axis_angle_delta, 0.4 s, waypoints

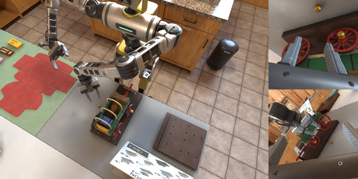R 328 -347 216, 57 82 -1, 66 -47 -59, 110. L 417 -66 125, 25 34 -90, -81 59 0, 46. Base. Camera 668 307 953, -44 -19 -88, -44 90 2

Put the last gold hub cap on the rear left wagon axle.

right position: 0.0 0.0 0.0
left position: 0.0 0.0 -12.5; rotation: -0.77 0.20 -0.60 0.5
base: 0.0 0.0 0.0
